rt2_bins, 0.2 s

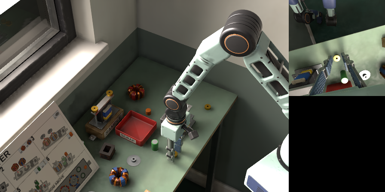R 379 206 785, 0 1 -100, -35 94 1, 37. Camera -369 867 2120, 56 -40 -72, -61 -80 -3

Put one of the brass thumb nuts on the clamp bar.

0 128 128 128 126 128 128 229
